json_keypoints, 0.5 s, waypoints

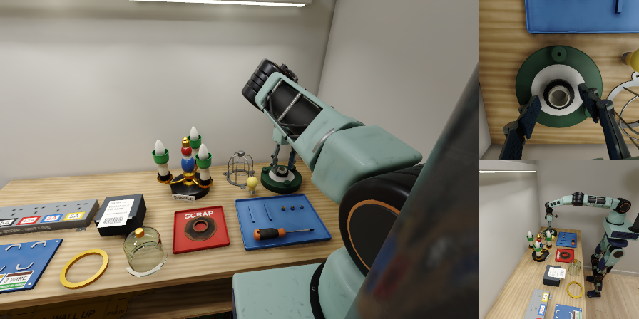R 674 -114 76, 0 0 -100, -28 96 0, 70. Base. Camera -87 187 580, 85 -13 -51, -14 -99 2
{"arm": {"points": [673.3, -114.0, 196.1, 686.3, -157.0, 76.0, 661.1, -70.6, 76.1]}, "base": [0.0, 0.0, 0.000]}

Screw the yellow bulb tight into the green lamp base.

{"arm": {"points": [662.1, -88.8, 221.1, 691.1, -118.3, 101.2, 633.6, -59.9, 101.0]}}
